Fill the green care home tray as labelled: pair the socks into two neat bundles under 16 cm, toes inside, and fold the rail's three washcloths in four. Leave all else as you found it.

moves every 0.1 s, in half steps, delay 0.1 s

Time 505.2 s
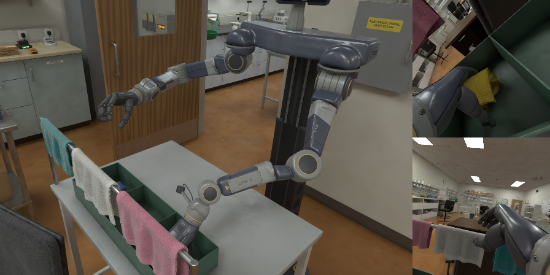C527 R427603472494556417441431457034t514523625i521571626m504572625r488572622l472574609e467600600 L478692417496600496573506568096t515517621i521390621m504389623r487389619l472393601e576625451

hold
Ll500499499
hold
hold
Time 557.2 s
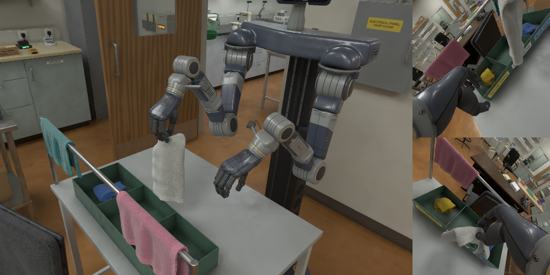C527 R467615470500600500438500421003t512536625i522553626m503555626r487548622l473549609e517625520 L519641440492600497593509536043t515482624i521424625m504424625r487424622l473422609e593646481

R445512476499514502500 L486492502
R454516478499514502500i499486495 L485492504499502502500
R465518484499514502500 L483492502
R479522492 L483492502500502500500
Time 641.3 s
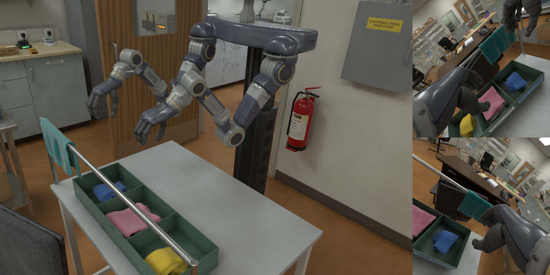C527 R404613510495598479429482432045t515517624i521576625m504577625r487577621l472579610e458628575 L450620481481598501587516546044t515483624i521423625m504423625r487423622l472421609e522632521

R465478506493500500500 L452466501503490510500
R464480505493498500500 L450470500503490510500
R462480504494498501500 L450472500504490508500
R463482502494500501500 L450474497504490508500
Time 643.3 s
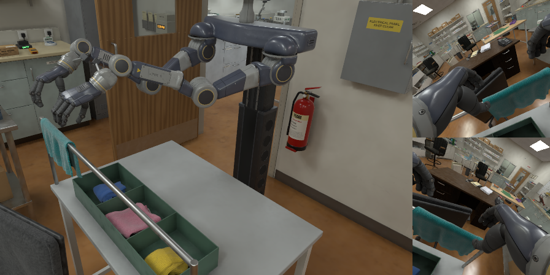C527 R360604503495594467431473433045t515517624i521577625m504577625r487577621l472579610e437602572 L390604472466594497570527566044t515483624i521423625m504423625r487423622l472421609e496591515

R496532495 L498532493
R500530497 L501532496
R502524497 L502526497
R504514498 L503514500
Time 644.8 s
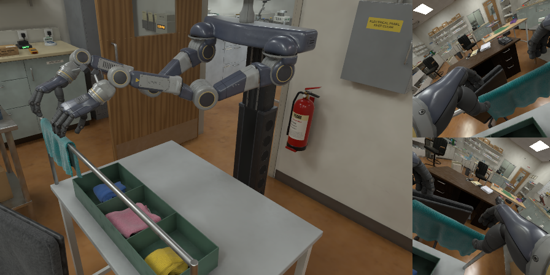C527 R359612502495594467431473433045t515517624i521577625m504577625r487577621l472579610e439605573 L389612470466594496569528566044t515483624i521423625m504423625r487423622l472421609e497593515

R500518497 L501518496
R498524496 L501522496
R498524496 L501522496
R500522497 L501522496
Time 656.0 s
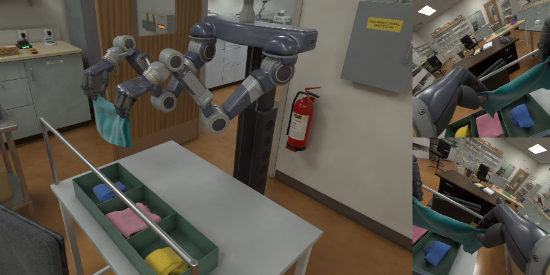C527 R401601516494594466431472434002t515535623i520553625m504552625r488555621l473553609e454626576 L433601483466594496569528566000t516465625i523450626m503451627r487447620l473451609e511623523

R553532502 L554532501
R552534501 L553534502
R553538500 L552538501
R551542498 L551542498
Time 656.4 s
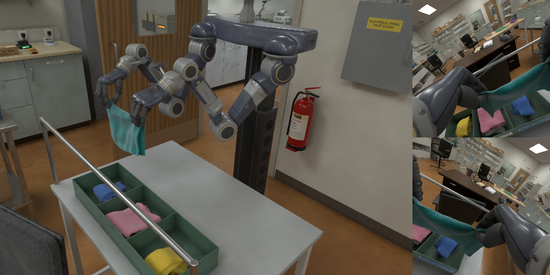C527 R411608516494594467431472433002t515535623i520553625m504552625r488555621l473553609e460631578 L443608483466594496569528566000t516465625i523450626m503451627r487447620l473451609e517629524

R551544498 L551544498
R548546499 L550546497
R547548498 L547548498
R545550496 L545552496
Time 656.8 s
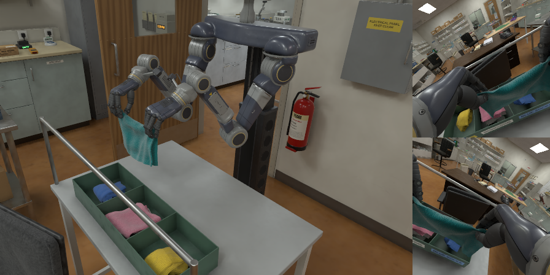C527 R422618516495594467431472433002t515535623i520553625m504552625r488555621l473553609e470639585 L453618482466594496569528566000t516465625i523450626m503451627r487447620l473451609e528638527

R542552497 L542552497
R538554496 L538552496
R534554495 L532554497
R528552496 L528554496
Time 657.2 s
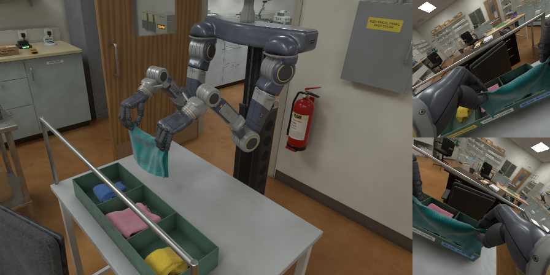C527 R431631514495594467431472433002t515535623i520553625m504552625r488555621l473553609e481646596 L463631481466594496569528566000t516465625i523450626m503451627r487447620l473451609e544645532

R525554496 L525554494
R521554496 L521552496
R518552496 L518552496
R515548496 L515548496
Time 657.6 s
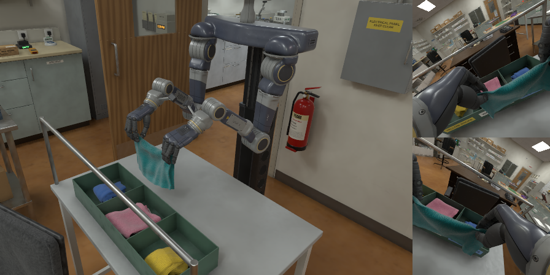C527 R435642513495594467431473433002t515535623i520553625m504552625r488555621l473553609e486647602 L467642480466594496569528566000t516466625i523450626m503451627r487447620l473451609e553647534

R511542498 L514544498
R508536499 L510538500
R508532499 L506530499
R506524499 L504522498
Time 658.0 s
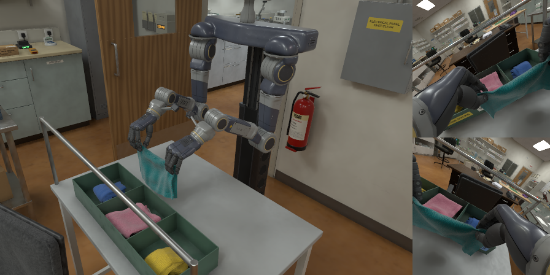C527 R437651512495594467431473433002t515535623i520553625m504552625r488555621l473553609e489648607 L469651480466594496570528566000t516466625i523450626m503451627r487447620l473451609e560648537

R504518501 L506516499
R503508500 L504510501
R503504500 L502506501
hold
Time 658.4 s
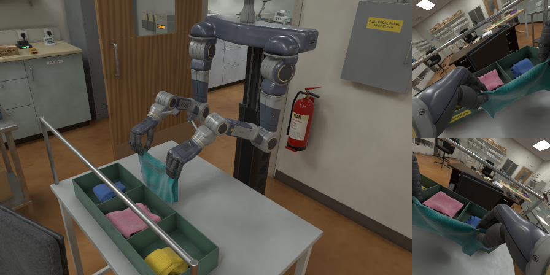C527 R438654512495594467431473433002t515535623i520553625m504552625r488555621l473553609e490649609 L470654479466594496569528566000t516466625i523450626m503451627r487447620l473451609e563649538

hold
hold
hold
hold
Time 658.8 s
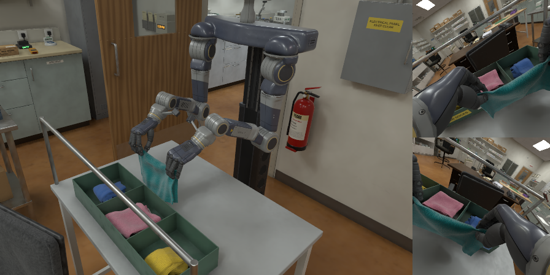C527 R438655512495594467431473433002t515535623i520553625m504552625r488555621l473553609e490649610 L470655479466594496569528566000t516466625i523450626m503451627r487447620l473451609e563649538

R498500503 L499498502
hold
L499500502
hold
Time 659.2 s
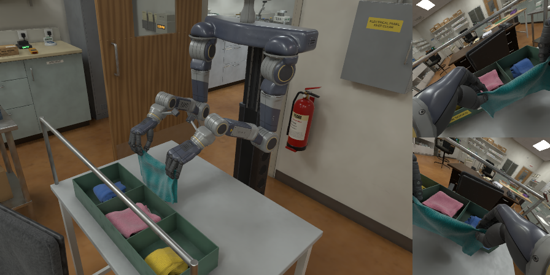C527 R437655512495594467431473433002t515535623i520553625m504552625r488555621l473553609e490649610 L469655479466594496569528566000t516466625i523450626m503451627r487447620l473451609e563649538

hold
hold
hold
hold
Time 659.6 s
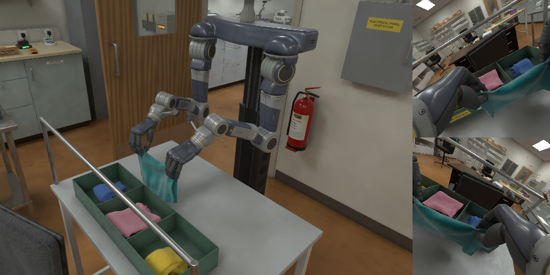C527 R437655512495594467431473433002t515535623i520553625m504552625r488555621l473553609e490649610 L469655479466594496569528566000t516466625i523450626m503451627r487447620l473451609e563649538

hold
hold
R503502502 L503502502
R502506504 L503506502
R504512505 L505512504
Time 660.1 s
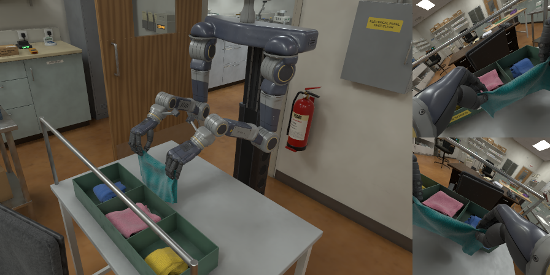C527 R438655512495594467431473433002t515535623i520553625m504552625r488555621l473553609e491649610 L469655479466594496569528566000t516466625i523450626m503451627r487447620l473451609e563649538

R505520506 L508518506
R510526510 L510526510
R514528515499500502500 L514530515
R520530520 L520532520499500502500
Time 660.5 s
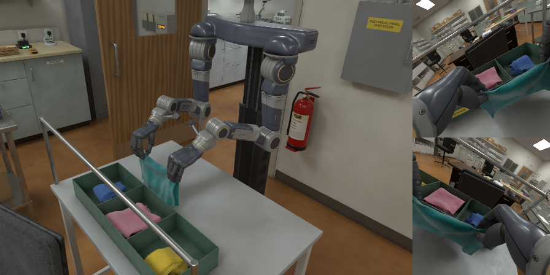C527 R439660514495594467431473433002t515535623i520553625m504552625r488555621l473553609e492649613 L471660480466594496569528566000t516466625i523450626m503451627r487447620l473451609e566649539

R525532524497500500500 L525530524
R526532525496500502500 L526530525498500503500
R526532525498500503500 L525532524498500503500
R525530524498500503500 L525532524498500503500
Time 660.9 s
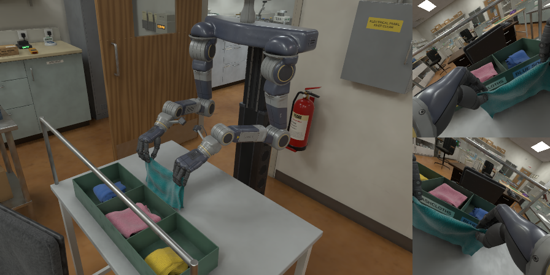C527 R444667519493593465431470434002t515536623i520553625m504552625r488555621l473553609e497648621 L476667485464593495569530566000t516465625i523450626m503451627r487447620l473451609e576648543

R525530524496500505500 L526532525495500504500
R526532525496500505500m500495498 L525530526495500504500
R528532526496500502500 L525530526496500505500
R525530526496500502500t502515495 L526530525498500503500
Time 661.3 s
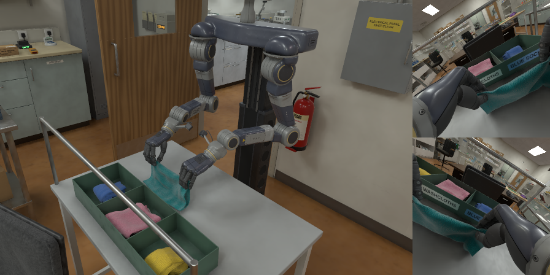C527 R449674524491592463432467435002t515536623i520553625m504552625r488555621l473553609e502646630 L481674490462592492568534565000t516465625i523449626m503451627r487447620l473451609e586645546

R525528526496500505500 L529530524498500503500
R528528526496500505500 L528528526498500503500e539484514
R527528528498500503500i500489496 L528528526498500503500e534484518
R528528529498500503500 L528528529496500502500e529482524
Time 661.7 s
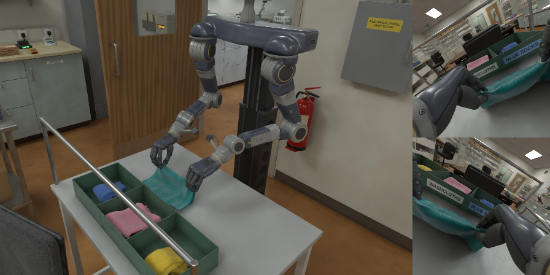C527 R455681529488591460433463436002t515536623i520553625m504552625r488555621l473553609e508643638 L487681496460591491567536564000t516465624i523449626m502451627r487447620l473451609e595642550

R528528529498500503500 L530528527495500504500
R530526527496500502500t502516495 L528524529
R530522527496500502500 L528522529498500503500
R530518527498500503500m501494498 L530518527
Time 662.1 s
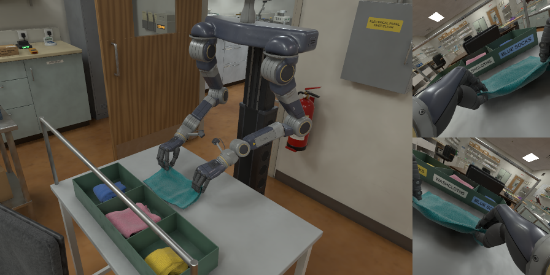C527 R461687536486590458434460437002t515536624i521553626m504552626r488555621l473553609e518638644 L493687502457590488566540563000t516465624i523449626m502451627r487447620l473451609e601637558

R528514526 L528516526498500503500
R523510522499500502500i499488496 L522510521
R517508518m500494497 L517508518
R512504511 L510504513
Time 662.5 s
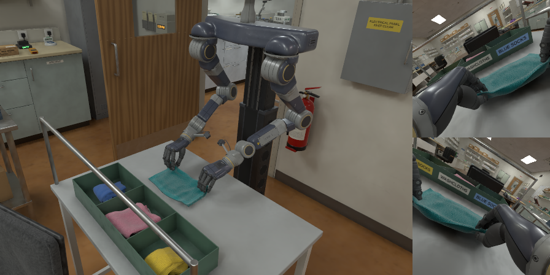C527 R466689540485589457434458437002t515535624i521552626m504552626r488555621l473553609e526634644 L498689506456589487566542563000t516465624i523449626m502451627r487447620l473451609e603633565

R505502506t502518494 L507502508
R502500504499500502500m500493497
hold
R500500500i498488495
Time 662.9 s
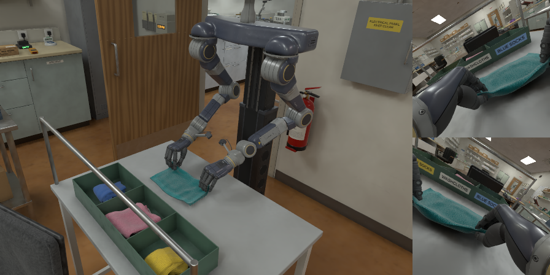C527 R467690541484589457435457437002t515535624i522552626m503551626r488555621l473553609e530632643 L499690508456589487566542563000t516465624i523449626m502451627r487447620l473451609e604632567

hold
L500500500
Rt502518494 L500500500499500502500
R500500500
hold
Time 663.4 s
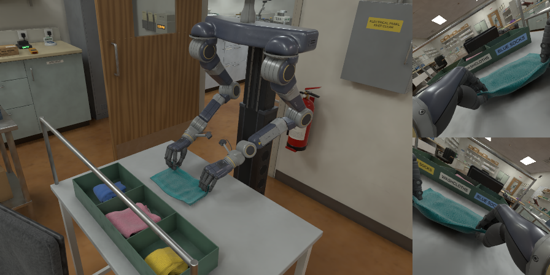C527 R467690541484589457435458437001t515535624i520552626m503551626r488555621l473553609e530632643 L499690508456589486565542563000t516465624i523449626m502451627r487447620l473451609e604632567

R500502500
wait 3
Rt502515495i500490497m501496498r500501500l499502501 L502498501t501484495i497509497m502505497r500498501l499498500
R500498503t501504498i501502499m501506499r500506500l498508501 Lt500495498i498497500m501494499r500491501l498493501
R500496503t500491500i501515500m501517500r499513501l499517501 L503498502t499508500i499484500m500485500r500484501l499482501
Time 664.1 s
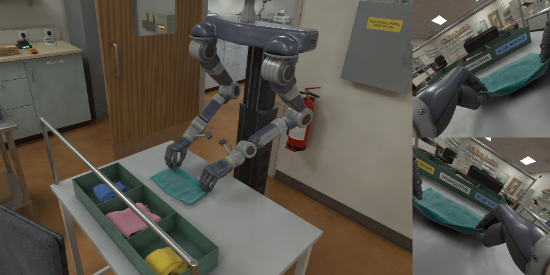C527 R467690541484589457435458437001t515535624i520553626m503551626r488556621l473553609e530632643 L499690508455589486565543563000t516465624i522449626m503451627r487447621l472451609e604632567

R503496502t500486500i500518499m501514499r500511500l500517500 Lt499513500i500481499m501482499r500488500l500480500
Rt500485501i500517499m500515500r500511500l501510500 L502498501t499514501i500482499m501485499r500489500
R502498501t500493501i500508500m500508500r500506500l501506499 L500498503t500508500i500492499m501490499l501493499
R502498501t500498500i500502500m500504500 L502498504t500502500i500498500m500495500l501495499
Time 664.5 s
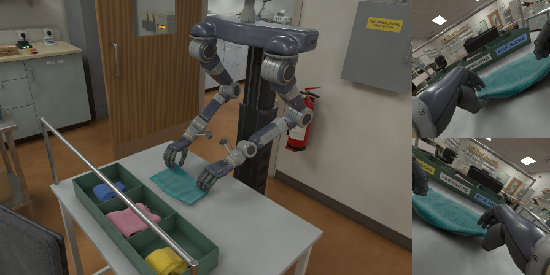C527 R468689541484589457435458437030t515524624i521570625m504568625r488569621l472571610e531631643 L500689508455588486565543563030t515476625i521430625m504433625r487431621l472431610e604632567

R502498504 Lm500498500
Rl500501500 L502496501l500498500
R502498501 L502496501
R502496501 L503498502
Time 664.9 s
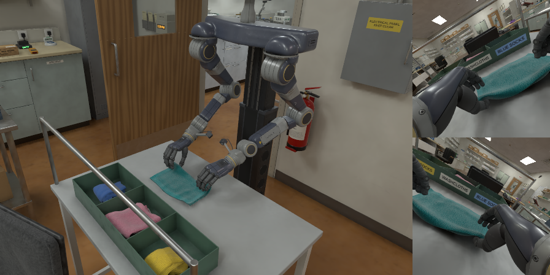C527 R468689542484589457435458437035t515522624i521572625m504572625r488572621l473574609e531631644 L500689508455588486565543563035t515478625i521428625m504428625r487427621l473426609e604631568

L502498501
hold
R502500501
hold
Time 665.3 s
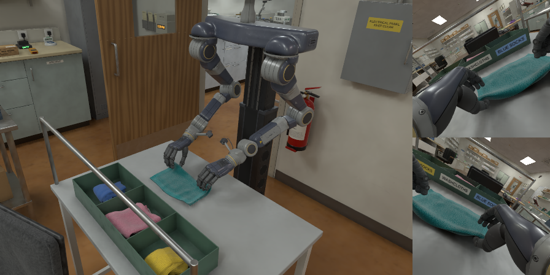C527 R468689542484589457435458437035t515522624i521572625m504572625r488572621l473574609e531631644 L500689509455589486565543563035t515478625i521428625m504428625r487427621l472426609e605631568

hold
hold
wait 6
Le493500510
hold
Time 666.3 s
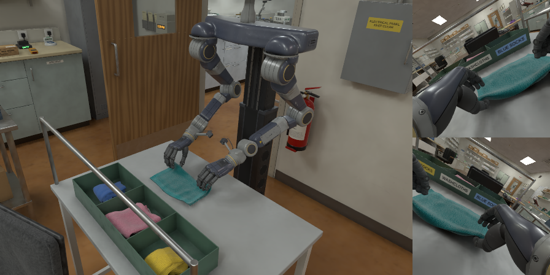C527 R468689542484589457435458437035t515522624i521572625m504572625r488572621l473574609e532631644 L500689509456589486565542563035t515478625i521428625m504428625r487427621l472426609e605631568

L499500502
Le492500511
L500500500
hold
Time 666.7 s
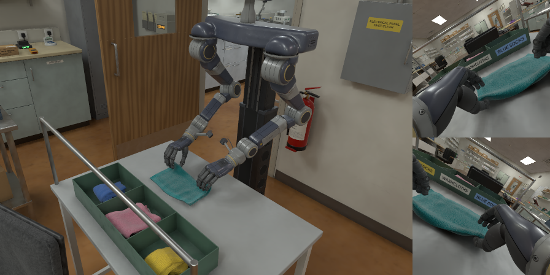C527 R468689542484589457435458437035t515522624i521572625m504572625r488572621l473574609e531631644 L500689509455588487565542563035t515478625i521428625m504428625r487427621l472426609e603631570

Le492498511
hold
hold
Le490498513
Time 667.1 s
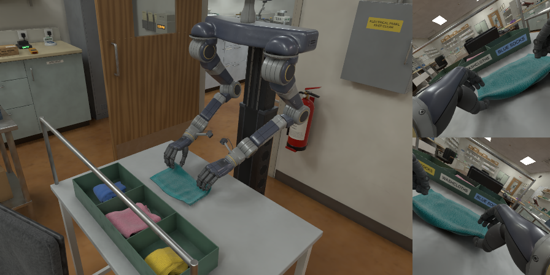C527 R468689542484589457435458437035t515522624i521572625m504572625r488572621l473574609e531631644 L500689509455588486565543563035t515478625i521428625m504428625r487427621l472426609e602631572

hold
R499498502t500496500i500504500m500504500r500504500l500504500 L500498500t500503500i500497500m500497500r500497500l500497500
R499494502 L500494500
R502488501 L503486500m500498500
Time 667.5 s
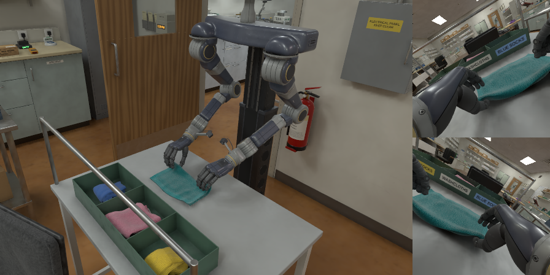C527 R468688542484589457435458437039t515520624i521574625m504574625r488574621l473576609e531631644 L500688509455588486565543562038t515479625i521427625m504426625r487426622l472424609e600630574

R500478503 L502476501e486490529
R499468504 L502466501e480486537
R498462506e472498531 L503456500e481484536
R496456505501498498500e461500536 L503458500500504497500e489488522
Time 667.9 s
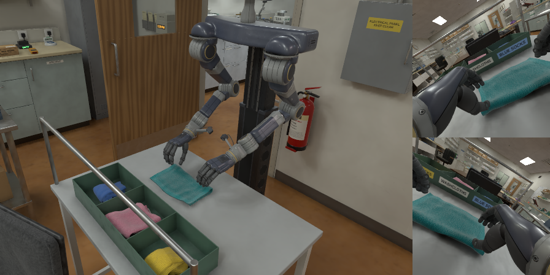C527 R468683543484589457435458437043t515518624i521576625m504576625r488576621l473578609e530630647 L501682509455588486565543563041t515481625i521425625m504425625r487424622l473423609e598628579

R495454504503496500500e452504534 L502468497501510496500e498500503
R490456500506494499500 L500478493499520494500e504512481
R484460495508494499500 L498484489499528492500e506524462
R479462492511492498500 L495486486498532489500e500532453
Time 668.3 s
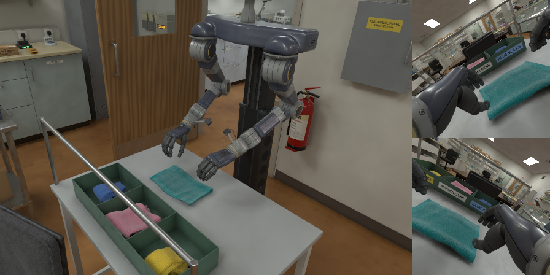C527 R466673543486590459436460434043t515518624i521576625m504576625r488576621l473578609e519631655 L501676508458590491573540555041t515481625i521425625m504425625r487424622l473423609e596628580

R474464488511492498500 L494488485498532489500e493536450
R471466486510490497500 L492488484498532489500e484538448
R469468484510490497500 L492490484498534489500e474538448
R469468482511492498500 L491492486498534489500e466538449
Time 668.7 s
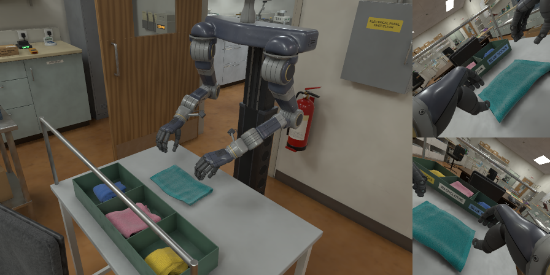C527 R461666541491593465441467427043t515518624i521576625m504576625r488576621l473578609e505636653 L500674505464593499588534534041t515481625i521425625m504425625r487424622l473423609e595636569

R467470480511492498500 L492494487498532489500
R466468479510490497500 L491496488500532490500
R467468480510490497500 L493498490500534490500
R470470483510492500500 L493498492497534490500
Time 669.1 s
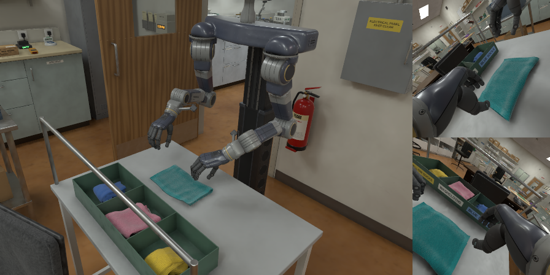C527 R453659537495596472445474420043t515518624i521576625m504576625r488576621l473578609e499643641 L498673502472596506596527511041t515481625i521425625m504425625r487424622l473423609e587643558

R472468484509492502500 L494498495495532494500
R470468483507492500500 L495502496494532495500
R470468483507492500500 L495504496494532495500
R470468483509492502500 L495508496495530494500
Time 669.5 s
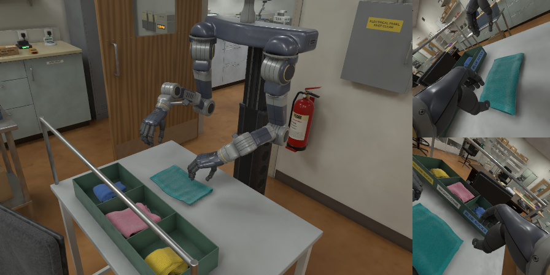C527 R446652532497598479451480415043t515518624i521576625m504576625r488576621l473578609e497649620 L497673501480598509596521483041t515481625i521425625m504425625r487424622l473423609e575648547

R470468483509492502500 L495510496495530494500
R469470482507494500500 L494512498494532495500
R470470480506492502500 L496516499494532495500
R470470480509492502500 L496518499494532495500
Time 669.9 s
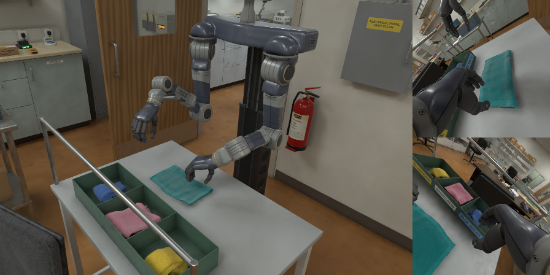C527 R440646528497599484456484412043t515518624i521576625m504576625r488576621l473578609e494648606 L495676500485599509591517462041t515481625i521425625m504425625r487424622l473423609e569649542

R470470480509492502500 L496516499494530495500
R472472481506494502500 L497516500494528495500
R475476484504494501500 L499518502496524495500
R481480486504494501500 L498516503498520496500
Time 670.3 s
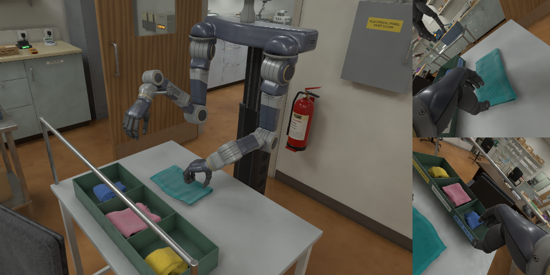C527 R433640524497599489461489409043t515518624i521576625m504576625r488576621l473578609e488645590 L495680499491599507581512442041t515481625i521425625m504425625r487424622l473423609e563649537

R484484491504496501500 L497510500497516498500
R489488494 L499506502497512498500
R494492498502500501500 L500504503497506500500
R498496499
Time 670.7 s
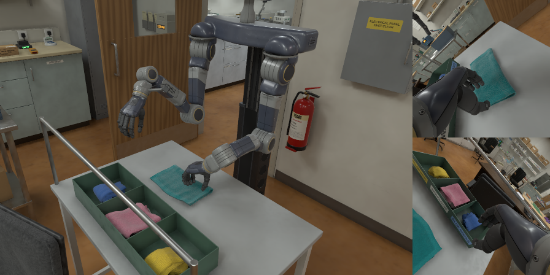C527 R430638522497600492464491407043t515518624i521576625m504576625r488576621l473578609e484642583 L494682499494600506574509434041t515481625i521425625m504425625r487424622l473423609e560648534

L502500501500502500500
hold
hold
hold
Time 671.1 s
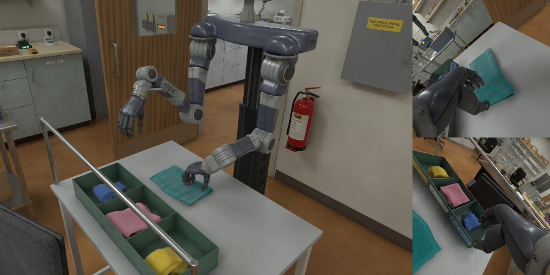C527 R430637522497600492464491407043t515518624i521576625m504576625r488576621l473578609e484641582 L494682499493600506573509433041t515481625i521425625m504425625r487424622l473423609e560648534

hold
hold
R503498502 L502498504
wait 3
L502508501
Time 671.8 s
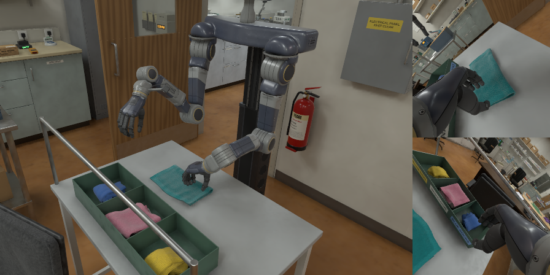C527 R430637522497600492464491407043t515518624i521576625m504576625r488576621l473578609e484641582 L494682500493600506573509433041t515481625i521425625m504425625r487424622l473423609e560648534

L502518501
L503526500
L503532500500502500500
L502534501
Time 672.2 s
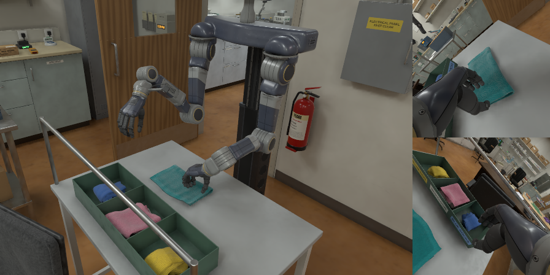C527 R430637522497600492464491407043t515518624i521576625m504576625r488576621l473578609e484641582 L494686499494600506573509433041t515481625i521425625m504425625r487424622l473423609e560649535

L500532500
L502528501
L500520503
L500510503
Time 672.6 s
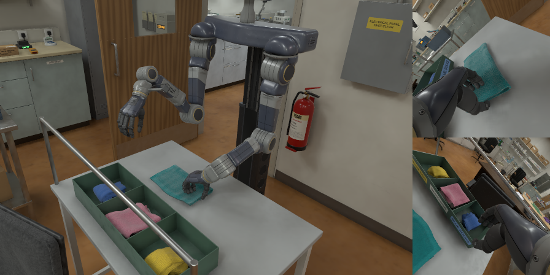C527 R430637522497600492464491407043t515518624i521576625m504576625r488576621l473578609e484641582 L495694499494600506573509432041t515481625i521425625m504425625r487424622l473423609e561649535

hold
hold
hold
L500506503t500494500i500505500m500504500r500505500l500505500
L499506504
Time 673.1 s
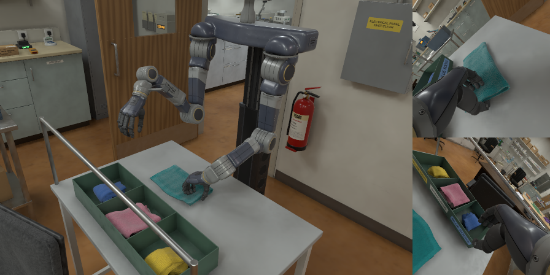C527 R430637522497600492464491407043t515518624i521576625m504576625r488576621l473578609e484641582 L494694499494600506573509432041t515481624i521426625m504425625r487424621l473423609e561649535

L498506506m500505500r500505500l500505500
L498506506t500494500i500505500m500504500r500505500l500505500
L498504506i500505500m500504500r500505500l500505500
L498504506t500494500i500505500m500504500r500505500l500505500
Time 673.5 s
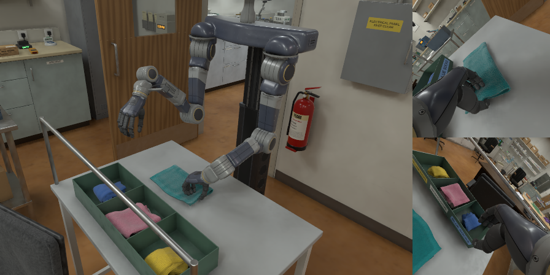C527 R430637522497600492464491407043t515518624i521576625m504576625r488576621l473578609e484641582 L494694500493600506573509432032t515477625i521430625m504430625r487431622l473429609e561649535

L499504504t500494500i500505500m500504501r500505500l500505500
L499504504t500494500i500505500m500504501r500505500l500505500
L499504504t500494500i500506500m500505500r500505500l500505500
L499504504t500494500i500506500m500505500r500505500l500505500
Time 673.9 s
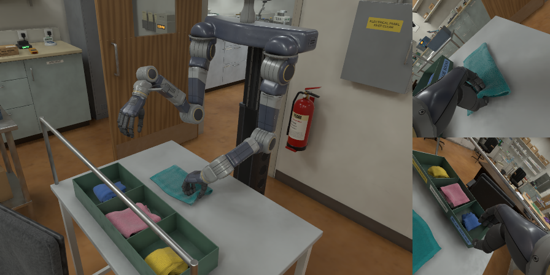C527 R430637522497600492464491407043t515518624i521576625m504576625r488576621l473578609e484641582 L493694501493600506573509432020t515470625i521435626m504435625r487437622l473436609e561649535

L499506504t500494500i500507500m500505500r500505500l500505500
L499506504t500494499i500507499m500505500r500506500l500505500
L499506504t500493499i500508499m500505500r500506500l500505500
L499506504t500497499i500503499m500506500r500506500l500506500
